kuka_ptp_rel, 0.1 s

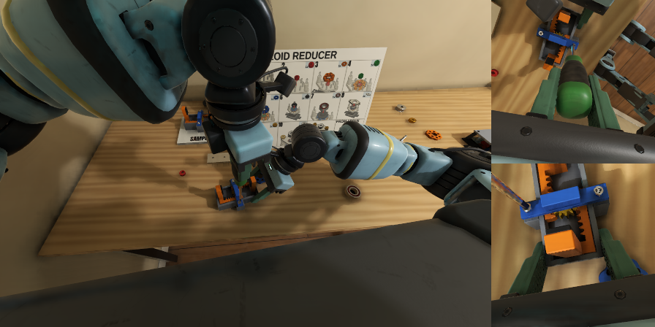R joints 88 46 -75 119 87 -60 148, 404 -64 22, -9 61 -79, 99 14 0, 56. L joints 126 8 -77 108 101 -101 -153, 367 -28 208, 0 0 -100, -96 -27 0, 29. Torso joints 376. Base. Camera 197 -12 466, 56 -9 -82, -16 -99 0

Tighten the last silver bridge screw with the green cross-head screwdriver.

R: GRIP(45.8)
L: PTP_REL {A1 0.48, A2 0.13, A3 -0.25, A4 -0.12, A5 0.42, A6 0.29, A7 9.58}
L: GRIP(0.0)
